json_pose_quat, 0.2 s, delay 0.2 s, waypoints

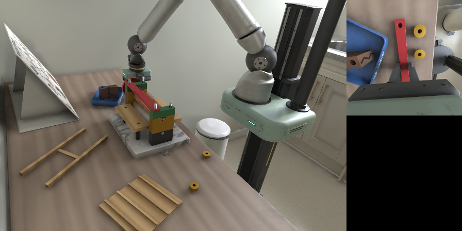R 445 -280 14, 0 0 -100, -100 1 0, 21. Base. Camera 851 637 506, -48 -72 -50, -86 51 8
{"arm": {"position": [0.445, -0.280, 0.014], "rotation": [0.000, -0.705, 0.709, -0.002], "gripper": 0.021}, "base": [0.000, 0.000, 0.000]}

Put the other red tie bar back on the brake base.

{"arm": {"position": [0.446, -0.276, 0.080], "rotation": [-0.001, -0.705, 0.709, 0.000], "gripper": 0.000}, "base": [0.000, 0.001, 0.000]}
